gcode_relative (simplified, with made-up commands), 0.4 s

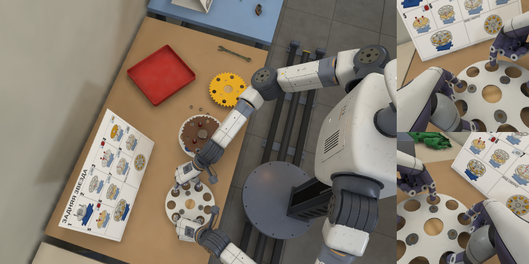R 511 217 49, -17 30 -94, 87 50 0, 49, tips 15 3 125, 15 90 125, 6 44 74, -10 40 66, -22 39 60. L 472 326 44, 6 -33 -94, -99 -16 0, 48, tips 15 -3 125, 15 -90 126, 6 -43 74, -10 -40 66, -22 -39 60. Base. Camera 446 436 1321, 7 -34 -94, -95 -30 4

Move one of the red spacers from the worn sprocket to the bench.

T1 G91 G1 X1.1 Y-8.0 Z71.7 A-0.7 B0.2 C-0.8 S39.5
T1 M100 (thumb) -0.1 7.9 0.0
T1 M100 (index) 0.0 -9.4 -0.1
T2 G91 G1 X0.1 Y0.2 Z8.7
